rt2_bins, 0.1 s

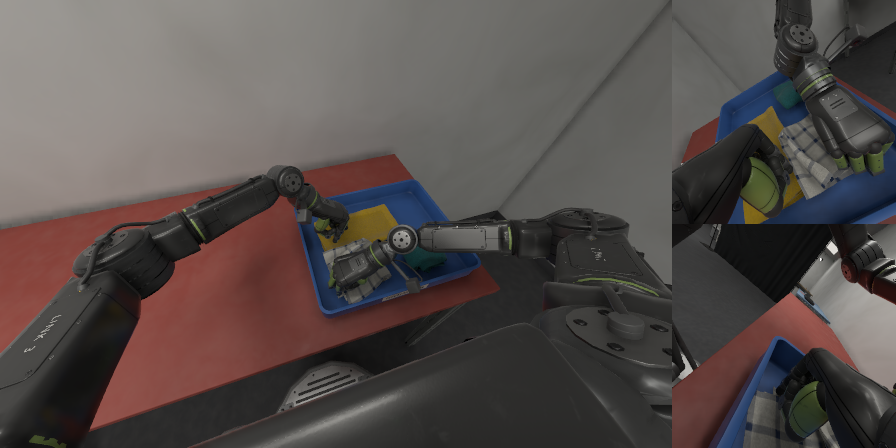R 321 -108 17, 1 26 -97, -1 97 26, 0, tips 21 44 81, 17 52 126, 6 44 74, -10 40 66, -22 39 60. L 444 -128 85, -17 4 -98, -1 100 4, 0, tips 21 -44 80, 17 -47 124, 6 -44 74, -10 -40 66, -23 -39 60. Base. Camera 96 -25 608, 59 -18 -78, -30 -96 0

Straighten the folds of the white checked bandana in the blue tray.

0 127 128 129 128 128 128 255 128 128 128 128 127 127 128 128 128 128 128 128 128 128 128 128 128 128 128 128 128 255 128 128 128 128 128 128 128 128 128 128 128 128 128 128 128 128 128 128
